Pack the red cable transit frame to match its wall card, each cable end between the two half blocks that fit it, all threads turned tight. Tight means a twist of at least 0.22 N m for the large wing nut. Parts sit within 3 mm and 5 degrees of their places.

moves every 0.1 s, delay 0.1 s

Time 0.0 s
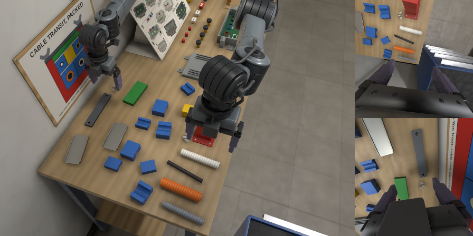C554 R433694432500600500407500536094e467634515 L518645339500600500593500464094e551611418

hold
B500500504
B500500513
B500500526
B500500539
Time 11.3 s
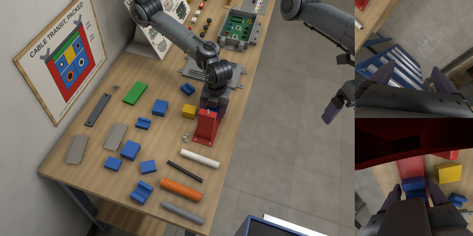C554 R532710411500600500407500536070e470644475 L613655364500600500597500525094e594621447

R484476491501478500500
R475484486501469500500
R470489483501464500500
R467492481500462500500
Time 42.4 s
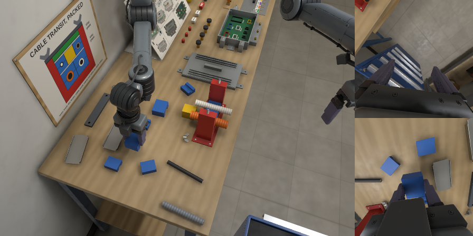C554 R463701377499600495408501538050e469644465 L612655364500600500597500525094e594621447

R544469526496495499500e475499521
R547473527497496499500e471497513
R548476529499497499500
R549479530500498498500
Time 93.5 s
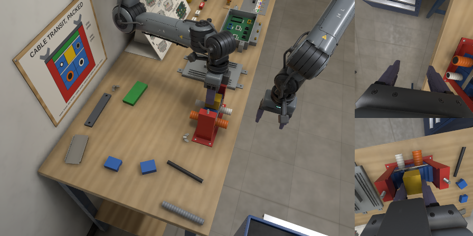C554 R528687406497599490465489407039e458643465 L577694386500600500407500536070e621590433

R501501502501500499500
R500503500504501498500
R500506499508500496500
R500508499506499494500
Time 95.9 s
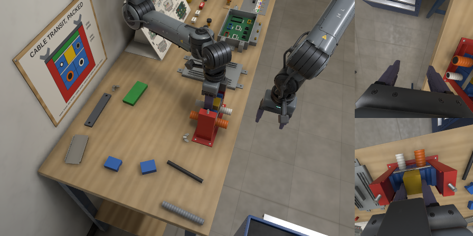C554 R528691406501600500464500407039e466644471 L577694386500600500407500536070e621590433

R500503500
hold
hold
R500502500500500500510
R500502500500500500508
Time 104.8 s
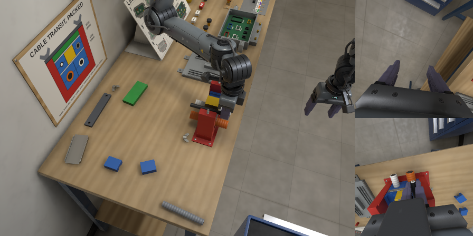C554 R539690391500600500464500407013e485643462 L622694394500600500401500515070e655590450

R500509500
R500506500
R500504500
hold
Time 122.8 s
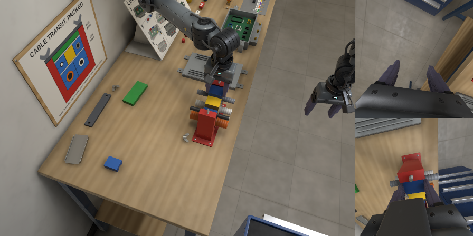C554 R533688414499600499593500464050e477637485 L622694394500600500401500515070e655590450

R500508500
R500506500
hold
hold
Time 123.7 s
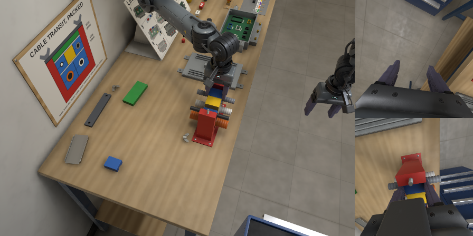C554 R533690414500600499594500465050e478637486 L622694394500600500401500515070e655590450

hold
R500498500
R500486500
R499473499500502500500
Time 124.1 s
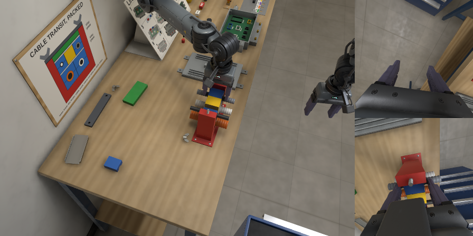C554 R533690414500600499593500464070e477637485 L622694394500600500401500515070e655590450

R492466495500508500500
R484466490500516500500
R474479484501526500500
R466495479501534500500
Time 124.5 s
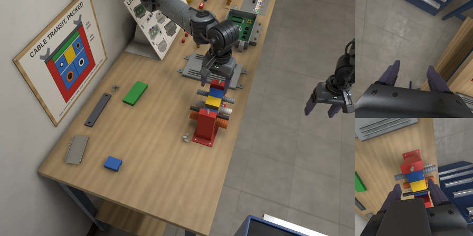C554 R528675411500600499586500449070e482637487 L622694395500600500401500515070e655590450

R462505477500538501500
R461508477500538501500
R462509476500538500500e506503492
R462510476500538500500e505504489
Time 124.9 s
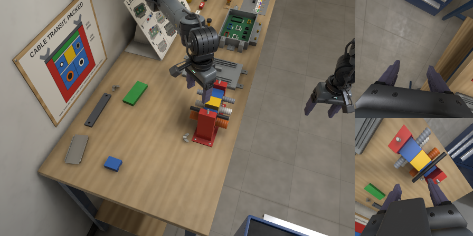C554 R512677402500600500545500411070e486638486 L622694394500600500401500515070e655590450

R461511476499537501500e505505486
R462512476499537501500
R463513477500538501500
R462514477500538501500
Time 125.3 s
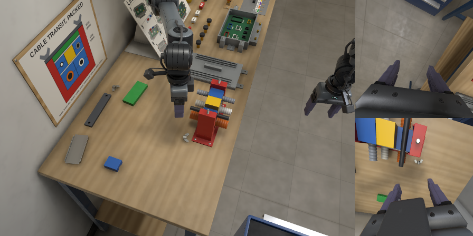C554 R495682392500600500489500401070e489641479 L622694395500600500401500515070e655590450

R461515476500537501500
R462516477500537500500
R462516476499538500500
R462516477500537501500
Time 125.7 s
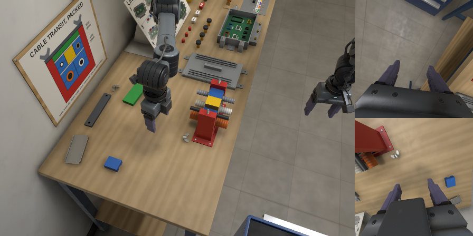C554 R478689382501600500436501423070e491643467 L622694394500600500401500515070e655590450

R462516477500537501500
R462516476500537501500
R462516477500537501500
R462515477499537501500
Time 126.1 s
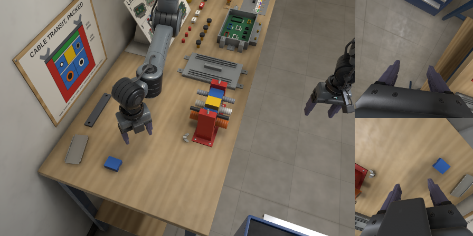C554 R461697372500600501405500470070e490643452 L622694395500600500401500515070e655590450

R463516477499537500500
R466515479500534500500
R472511483500527501500
R479508488500520501500
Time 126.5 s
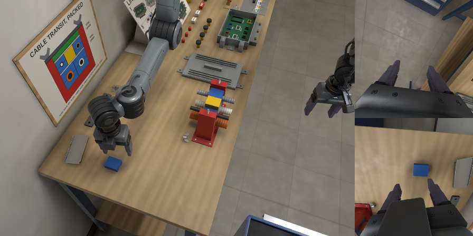C554 R445703362501600500403501523070e489641435 L622694394500600500401500515070e655590450

R490505494500510501500
R497501497
R500500500500500500500
hold
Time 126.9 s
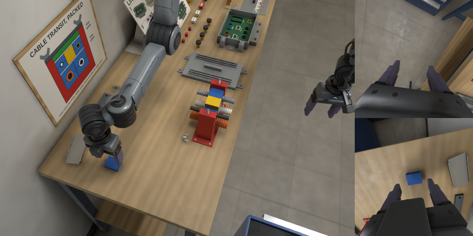C554 R441705360500600500407500536070e488639431 L622694394500600500401500515070e655590450

R500501500
R500509500
R500518501e509498491
R501522501
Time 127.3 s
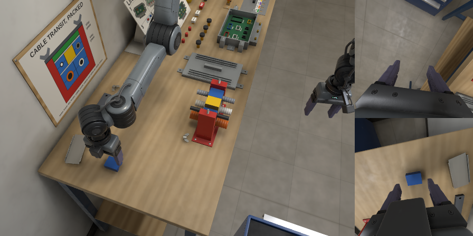C554 R441706360500600500407500536070e489639431 L622694395500600500401500515070e655590450

R501524500
R500521500
R500516500
R500509500
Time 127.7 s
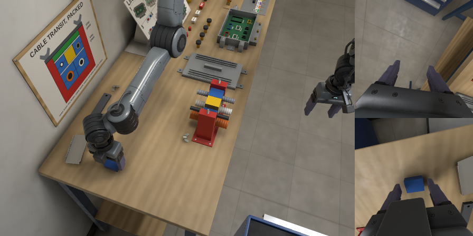C554 R442716360500600500407500536070e492638426 L622694395500600500401500515070e655590450

hold
hold
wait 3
R499500500
hold
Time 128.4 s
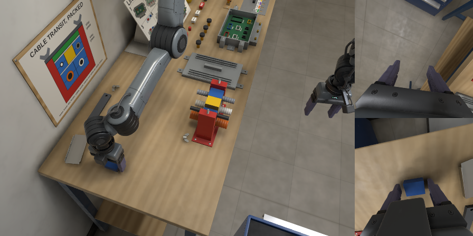C554 R442719360500600500407500536070e492638425 L622694394500600500401500515070e655590450

hold
R500499500
hold
R500500501500500500460
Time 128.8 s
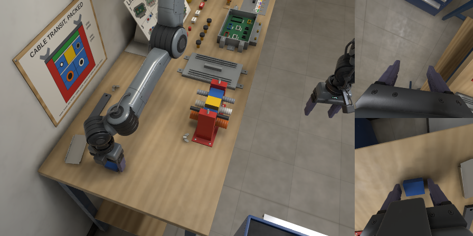C554 R441718360500600500407500536070e492638425 L622694394500600500401500515070e655590450

R500501501500500500460
R500500500500500500460
hold
hold
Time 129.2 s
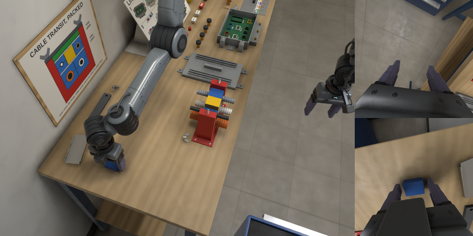C554 R441718360500600500407500536059e492638426 L622694394500600500401500515070e655590450

R500500500500500500460
R500500500500500500490
R500500500500500500490
R500498500500499500490
R501487502502496500500
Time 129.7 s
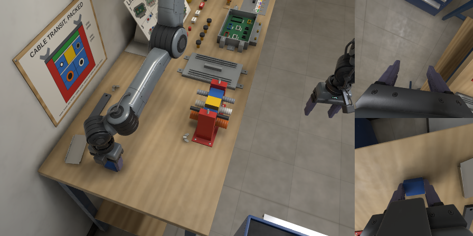C554 R441718360500600500407500536050e492638426 L622694394500600500401500515070e655590450

R503474504504491499500
R507462509507480499500
R514455515509471500500
R522456522508466501500
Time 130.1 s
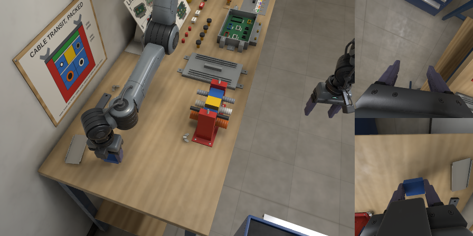C554 R444705363499600508401498514050e487639432 L622694394500600500401500515070e655590450

R529460525506464500500
R534466527503463500500
R536471526500463500500
R538476525499463500500e492499539
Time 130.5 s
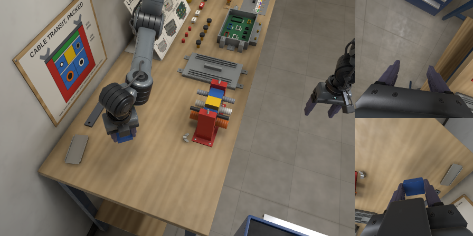C554 R459687375491599510411496454050e474641456 L622694395500600500401500515070e655590450

R540478523498463499500e495497535
R541481522497463498500
R544483521497463498500
R546485519498463498500
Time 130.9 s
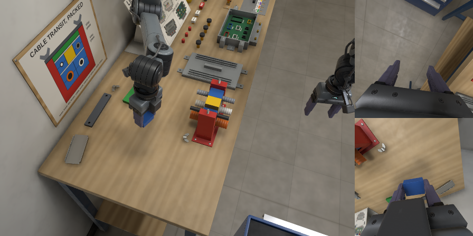C554 R477678384489599500449495414050e474639471 L622694395500600500401500515070e655590450

R546486518498464497500
R547486516499464496500
R548486515499464497500e503499511
R548486513499464498500e499499504
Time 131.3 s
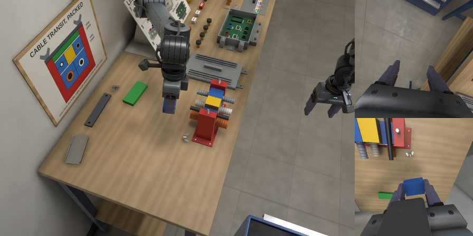C554 R498672391495600493502493400050e475638478 L622694395500600500401500515070e655590450

R547487512499464498500
R544489510499464499500
R540492508499464499500
R533498506499463499500
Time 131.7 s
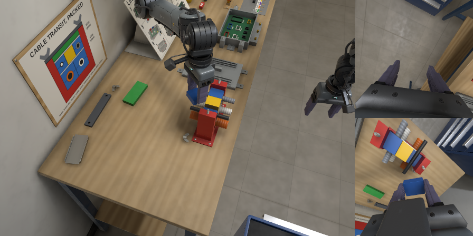C554 R516668395500600490549492413050e476639478 L622694394500600500401500515070e655590450

R526506504500464498500
R518514503501465497500
R511519502502468497500
R505523502502478499500
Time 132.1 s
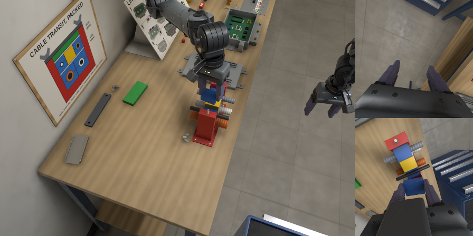C554 R526671397508599493586490450050e485640480 L622694394500600500401500515070e655590450

R502522501501489500500
R500513500
R500504500
hold
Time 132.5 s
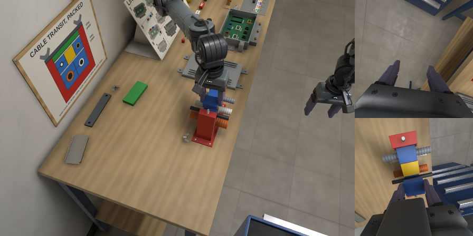C554 R527679397509599496593490464050e492640483 L622694395500600500401500515070e655590450

R499500500
R499501500
R500505500
R500509500
R499508500
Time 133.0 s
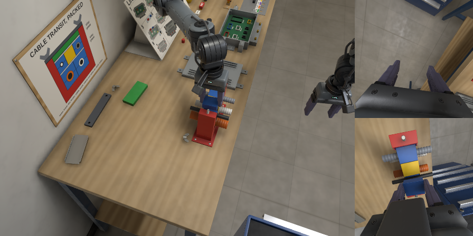C554 R527680397509599496593490464050e492640483 L622694394500600500401500515070e655590450

R499506500
R499503499
R498502499
R499504499501500504500
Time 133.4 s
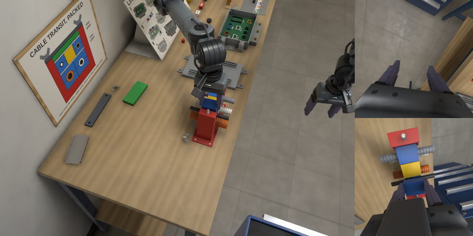C554 R526682397509600496593490464050e492639484 L622694395500600500401500515070e655590450

R500507499503500508500
R499509499503500507500
R500512499501500504500
R500513499500500502500
